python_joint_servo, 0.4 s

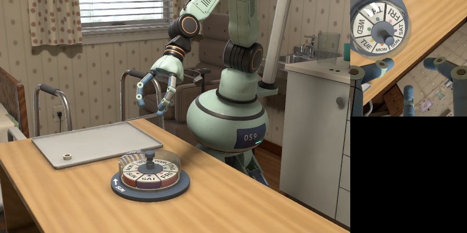R joints 66 16 110 42 14 -37, 240 -541 220, 28 -55 -78, 35 -70 62, 54, tips 0 -35 147, 30 18 147, -31 18 147. Torso joints 192. Base. Camera 1269 -1108 556, -81 50 -30, 52 85 0
arm.servo_j([1.156, 0.276, 1.927, 0.737, 0.246, -0.654])
arm.gripper.move(0.054)
arm.move_thumb(0.000, -0.035, 0.147)
arm.move_index(0.030, 0.018, 0.147)
arm.move_middle(-0.031, 0.018, 0.147)
torso.move(0.192)
base.move(0.000, 0.000, 0.000)

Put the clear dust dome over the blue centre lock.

finish()
